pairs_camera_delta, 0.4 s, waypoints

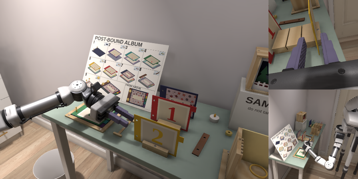R -22 106 613, 84 45 -30, -50 42 -76, 27. Base. Camera 468, 1 -88 -48

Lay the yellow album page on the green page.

position x=+24 y=+19 z=-5 rotation rx=+0.0 ry=-0.2 rz=+0.0 | base forward=+0 left=+0 turn_left=+0.0
